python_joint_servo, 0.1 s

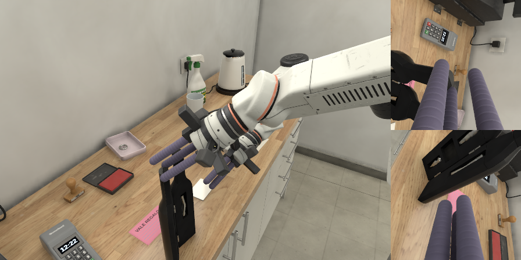R joints 48 82 119 136 21 41 -55, 599 -222 153, 81 38 -45, 34 32 88, 9. L joints 143 -3 43 91 -80 -38 7, 735 -117 311, 77 -18 -61, 60 -11 79, 29. Torso joints 794. Camera 787 349 680, -21 -83 -52, -97 25 0
right.servo_j([0.846, 1.423, 2.084, 2.366, 0.359, 0.710, -0.954])
right.gripper.move(0.009)
left.servo_j([2.495, -0.057, 0.754, 1.582, -1.392, -0.662, 0.116])
left.gripper.move(0.029)
torso.move(0.794)

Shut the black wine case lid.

right.servo_j([0.807, 1.336, 2.120, 2.305, 0.342, 0.740, -0.999])
right.gripper.move(0.000)
left.servo_j([2.483, -0.058, 0.752, 1.579, -1.389, -0.658, 0.113])
left.gripper.move(0.018)
